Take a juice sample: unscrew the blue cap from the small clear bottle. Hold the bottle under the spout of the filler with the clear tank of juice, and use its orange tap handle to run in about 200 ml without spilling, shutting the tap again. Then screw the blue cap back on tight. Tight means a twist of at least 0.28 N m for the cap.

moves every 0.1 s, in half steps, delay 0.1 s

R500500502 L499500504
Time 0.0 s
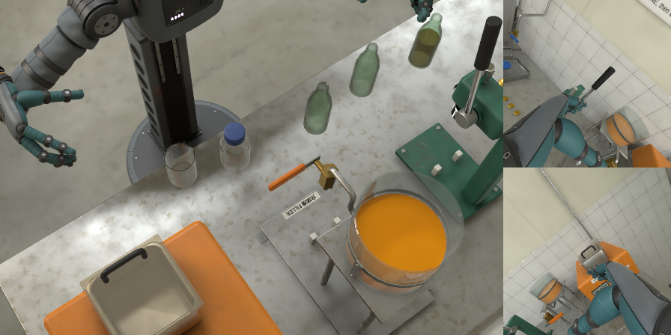C565 R428750384597526500501497400096t515488623i521606624m504606625r487607622l472604602e377804426 L568745446479531407403486518096t515512623i521394624m504394625r487393622l472396602e564779537

hold
Ri501500500r500489501l500498501 L500500502
Ri502500500m501500500r500458494l502476507
R499498504m502500500r502436467l506446496
Rm502500500r503447447l507438468
Ri501500500r502475452l504460454
hold
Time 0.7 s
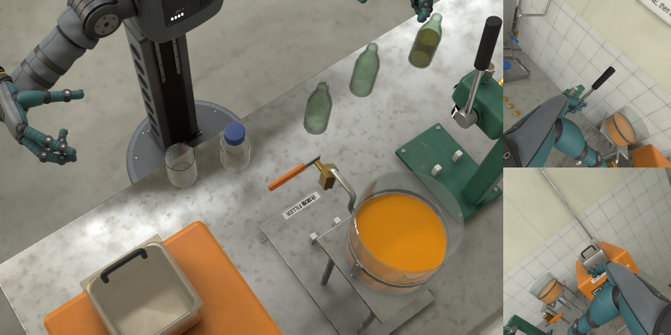C565 R428750384597526500501497400096t515488623i523606624m506606625r490540582l478542588e377804426 L568745445479531407403486518096t515512623i521394624m504394625r487393622l472396602e564779537

Rl501500485
Rr500500498l501500497
Rl501500498e507502493
Re519506481
Rl500500498e528506474
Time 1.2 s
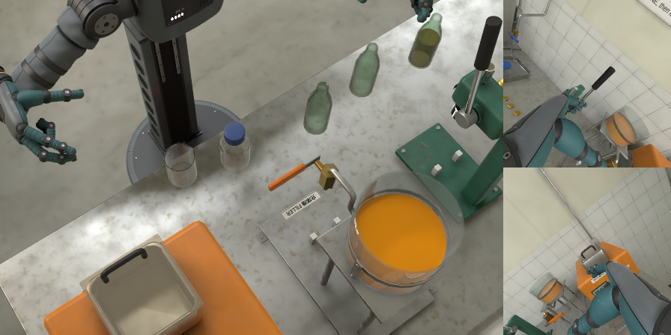C565 R428750384597526500501497400096t515488623i524605624m506606625r490540567l479539562e379805424 L568745446479531407403486518096t515512623i521394624m504394625r487393622l472396602e564779537

Rl500500498e530506472
Re530504472
Re533502470
Re535500471
Re534498473
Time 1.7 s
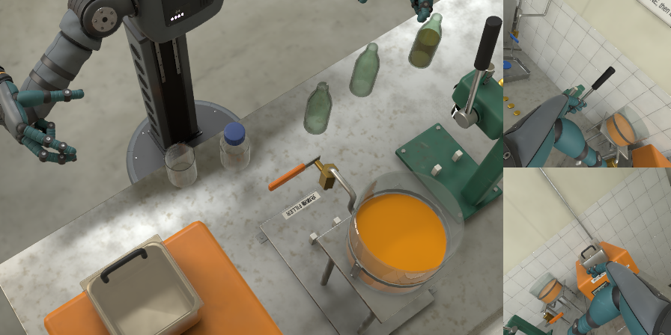C565 R428750384597526500500497400096t515488623i524605624m506606625r490540567l478539560e387805416 L568745445479531407403486518096t515512623i521394624m504394625r487393622l472396602e564779537

Re536496473
Re539494471
Re539492471
R504502501502502502500t500505501i500491501m500494500 L492506499498504500500t500496501i500505501m500505500r500505500l500503502
R510506499503506507500t500511501i500486501m500489500 L479518493494510499500
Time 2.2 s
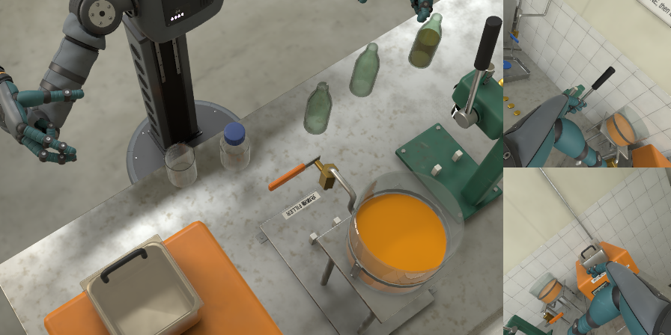C565 R428750384597526500500497400096t515488623i524605624m506606625r490540567l478539560e396804409 L568745445478531407403487518096t515512623i521394624m504394625r487393622l472396602e564779537

R516510498506510513500t500511501i500486501m500488500 L466532487492516499500i500505501m500505500r500505500l500503502
R523512497510514518500t500513500i500489500m500488500 L457544479490520499500t500496501m500501500r500503500l500503501
R531516496513516520500t500507500i500496500m500490500 L447552474488526498500t500492502i500504501m500501500
R535520497515518522500t500506500i500497500m500495500 L440560469484530498500t500498501i500501500
R534524503515518524500i500500499m501500500 L436564468484530500500t500495501i500502500m500502500
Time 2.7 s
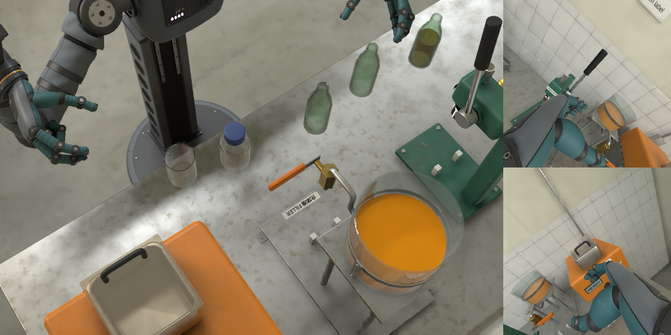C565 R434755382591541491488505401070t515504624i524588626m506589625r490540567l478539560e391800410 L556756439461523411408491538088t515504625i521402626m504399625r488400622l472401605e560790541

R531526509515520524500t500507500i500497500m500499500r500501499l501500499 L434564468484530500500t500493501i500503501m500503500
R530528513515520524500t500502500i500499500m500498500 L434566470484530498500t500491501i500504501
R530530515515518522500t500504500i500497500m500497500r500500499 L433566472486530498500t500505499i500498500m499500500
R528526516513516520500t500499500i500501500 L438560479488524500500t500508498m500499500
R522520513510514518500i500501500 L448550484492514503500i500496499
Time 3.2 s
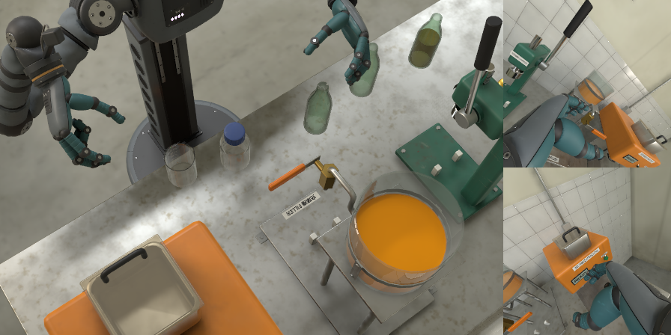C565 R443763384577562483468514406062t515509624i524585625m506587625r490540566l479539559e381787412 L537774431437511423422499563083t515500626i521403626m504401625r488400622l472401605e553810538

R523516511508512517500t500498500r500500501e461424520 L453542489495508503500
R517518511508510513500e461422529 L459538492495504503500
R509518507509508507500e482454515 L468530495497504504500e480520497
R507512507507506505500e507482491 L476522498497504504500e481526493
R509506505503506507500e519488483 L480520497e479528493
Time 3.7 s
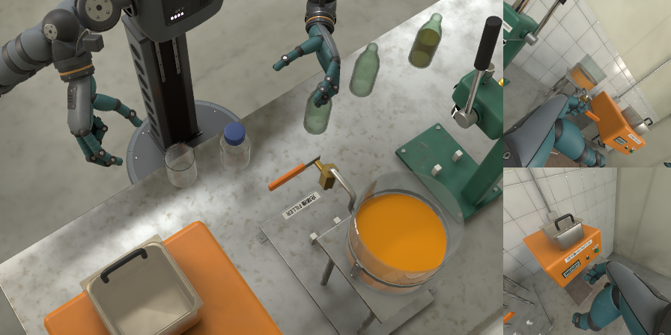C565 R447769386566572481456517412064t515507624i524586625m506586625r490540566l479539559e375772416 L526784428432505427427500568090t515506624i521401626m504401625r488400622l472401605e545819536

R511506506503506508500e521486481 L480520497498502502500e481520495
R509508507505504509500e521490481 L480518499498502502500
R507508507505504507500e520490485 L480520501498502502500
R511510508505506509500e523484483 L476522500497502504500
R515512508506508511500e520472485 L472532500497504504500
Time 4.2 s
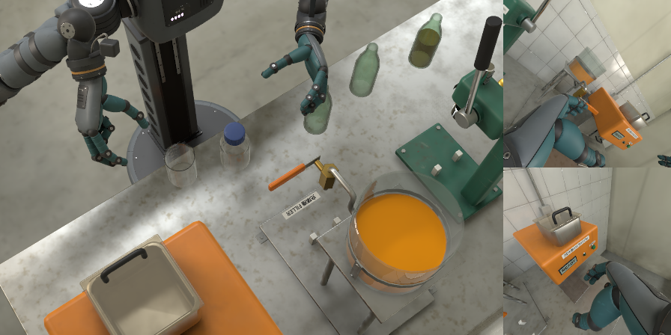C565 R449771387560578481450518415064t515507624i524586625m506586625r490540566l479539559e380768412 L520789427431502428428500569090t515506624i521401626m504401625r488400622l472401605e539825536

R517514509508508511500e522462489 L469538502495506503500
R519516511508510513500e522456491 L467542503495506505500
R521522511510512518500e530448490 L464552509498500502500
R527526512511516520500e544436488 L461570517502490498500
R530530515515520524500e557432486 L463582529509482495500
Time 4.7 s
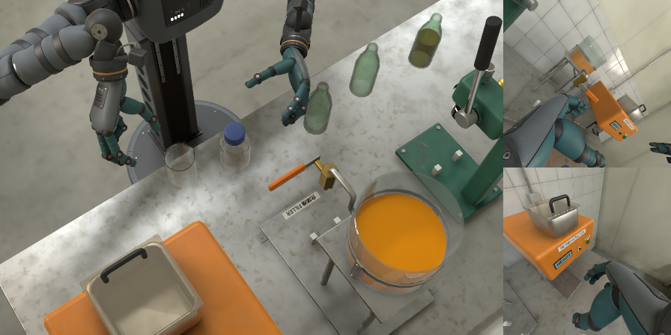C565 R454777389547587483440517422064t515507624i524586625m506586625r490540566l479539559e388755409 L511802427430499429429500570090t515506624i521401626m504401625r488400622l472401605e526830542

R530532515515520524500e567438488 L472586538514476490500
R530534515515520524500e572448488 L481584544514474488500
R532534515515520524500e579458487 L488578543514474490500
R532532513515520524500e580466490 L490570537513478492500
R530532513515518524500e578474493 L491560533511482494500
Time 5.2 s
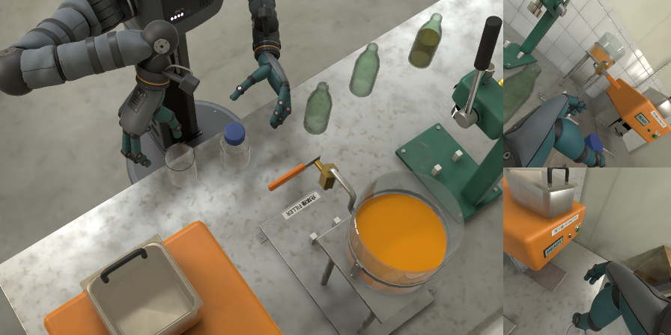C565 R462786392522597489422510438064t515507624i524586625m506586625r490540566l479539559e409741405 L505825437448513415415499552090t515506624i521401626m504401625r488400622l472401605e496828556

R529530512513516522500e571480498 L494550529509486495500
R525526512512514518500e564482503 L495540523507488495500
R521520509510512514500e554484506 L496526516505492497500
R517518509508510511500e546490507
R511512506505506509500e532496505
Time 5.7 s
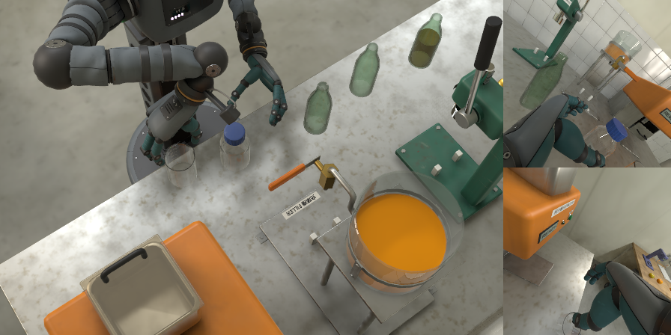C565 R468794395503600498413502451064t515507624i524586625m506586625r490540566l479539559e425736406 L504836443459521411409500542090t515506624i521401626m504401625r488400622l472401605e485823560

L500500502
R500500502
R497500504500500500500
hold
hold
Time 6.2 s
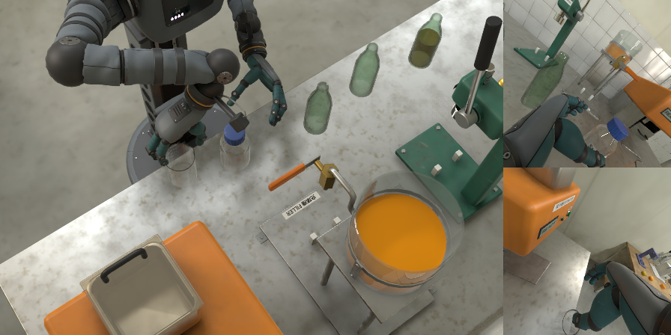C565 R469795396500600500412500452064t515507624i524586625m506586625r490540566l479539559e427736406 L504836443459521411409500542090t515506624i521401626m504401625r488400622l472401605e485823560

hold
R500498502
hold
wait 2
L492512489
L484524473
